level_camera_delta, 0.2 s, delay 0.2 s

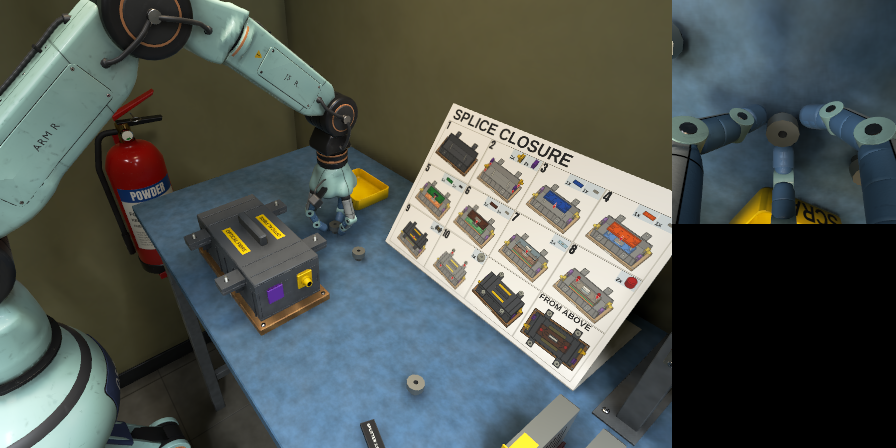R -17 559 747, 0 100 0, -63 0 77, 30, tips 0 -24 146, 20 11 147, -20 11 147. Base. Camera 581, -1 60 80, 100 2 0

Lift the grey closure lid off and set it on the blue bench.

R500494500500500500504t500499500i502502500m498502500 B500500500
